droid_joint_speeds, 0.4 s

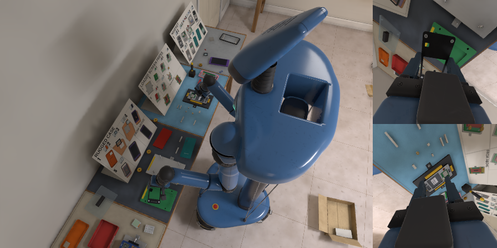R joints 20 -12 130 0 -96 -90, 400 -330 145, 34 -13 -93, 87 -32 37, 50. L joints 20 -12 129 0 -96 -90, 401 333 142, 34 12 -93, -88 -32 -36, 67. Torso joints 736. Base. Camera 29 663 1518, 23 -47 -85, -93 -37 -4

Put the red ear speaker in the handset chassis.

[0.00, 0.00, 0.00, 0.00, 0.00, 0.00, 0.47, 0.00, 0.00, 0.00, 0.00, 0.00, 0.00, 0.38, 0.000, 0.001, -0.248, 0.000]
